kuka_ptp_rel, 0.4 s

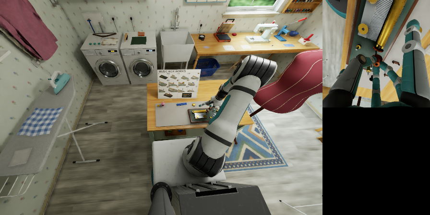R joints 37 49 99 1 33 -4, 486 -316 112, 0 0 -100, 83 -55 0, 11, tips 0 -12 146, 100 -33 140, 9 12 146, -9 11 146, -89 -29 145. Torso joints 889. Base. Camera 3 193 941, 53 -5 -84, -9 -100 1

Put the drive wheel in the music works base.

PTP_REL {A1 0.03, A2 0.42, A3 0.18, A4 0.01, A5 -0.59, A6 -0.04}
GRIP(0.0)
